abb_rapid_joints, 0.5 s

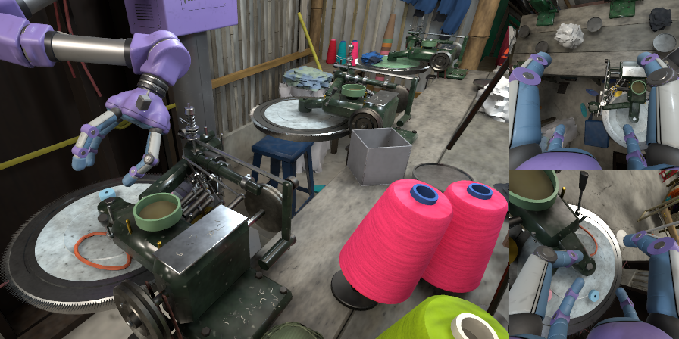R joints -26 70 132 81 -142 -93, 328 -560 922, -2 -67 -74, -100 -5 7, 105, tips 0 -42 179, 83 0 179, 0 82 179, -42 0 179. L joints 24 116 134 -112 87 -28, 474 416 1282, 54 20 -82, 62 -75 23, 195, tips 0 110 179, 110 0 179, 0 -110 179, -110 0 179. Camera 895 -852 1260, -50 70 -52, 82 57 -3
T_ROB_R: MoveAbsJ [-26.5,70.1,131.9,81.2,-142.0,-93.5], vmax, fine, tool0;
T_ROB_R: g_MoveTo 104.7;
T_ROB_R: Set_thumb [0.0,-42.0,179.1];
T_ROB_R: Set_index [82.7,0.0,179.0];
T_ROB_R: Set_middle [0.0,82.3,179.1];
T_ROB_R: Set_ring [-42.3,0.0,178.9];
T_ROB_L: MoveAbsJ [23.9,115.8,134.5,-111.8,87.2,-28.4], vmax, fine, tool0;
T_ROB_L: g_MoveTo 195.4;
T_ROB_L: Set_thumb [0.0,109.8,178.8];
T_ROB_L: Set_index [109.9,0.0,178.8];
T_ROB_L: Set_middle [0.0,-109.9,178.8];
T_ROB_L: Set_ring [-109.9,0.0,178.8];

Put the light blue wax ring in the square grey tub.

T_ROB_R: MoveAbsJ [-37.9,74.3,135.1,84.0,-137.9,-105.5], vmax, fine, tool0;
T_ROB_R: Set_thumb [0.0,-42.0,178.4];
T_ROB_R: Set_index [82.9,0.0,178.8];
T_ROB_R: Set_middle [0.0,82.8,178.7];
T_ROB_R: Set_ring [-41.9,0.7,179.0];
T_ROB_L: MoveAbsJ [23.7,116.1,134.5,-111.6,86.9,-28.3], vmax, fine, tool0;
